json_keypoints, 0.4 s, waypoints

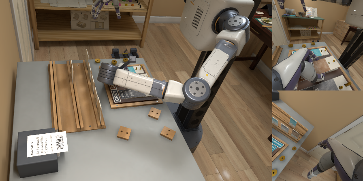R 520 -115 192, 0 0 -100, 100 0 0, 96, tips 15 -12 123, 21 106 124, 4 106 125, -13 107 122, -28 104 102. L 449 155 26, -68 -1 -74, 2 100 -2, 34, tips 16 -11 125, 15 -77 126, 6 -44 67, -10 -42 59, -22 -41 54. Camera 799 936 731, -33 -67 -67, -94 29 17
{"right": {"points": [519.5, -114.6, 312.1, 461.6, -114.6, 192.1, 577.6, -114.6, 192.1], "thumb": [14.9, -12.0, 123.1], "index": [21.1, 105.6, 124.2], "middle": [3.9, 106.3, 125.3], "ring": [-12.5, 106.7, 121.6], "little": [-28.1, 104.4, 102.2]}, "left": {"points": [530.3, 155.6, 114.7, 449.4, 181.7, 25.8, 448.5, 127.9, 27.1], "thumb": [15.5, -11.3, 124.5], "index": [15.3, -76.7, 125.8], "middle": [6.3, -43.6, 67.0], "ring": [-10.3, -42.0, 59.4], "little": [-21.7, -40.7, 53.9]}}

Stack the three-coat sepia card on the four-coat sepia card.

{"right": {"points": [519.8, -114.6, 312.0, 461.8, -114.6, 192.0, 577.8, -114.7, 191.9]}, "left": {"points": [531.1, 155.3, 134.7, 450.3, 186.8, 45.7, 449.2, 122.2, 47.2], "thumb": [15.3, -4.1, 124.6], "index": [15.2, -87.6, 125.9], "middle": [6.3, -43.6, 69.0], "ring": [-10.3, -41.0, 61.4], "little": [-21.6, -40.7, 54.9]}}
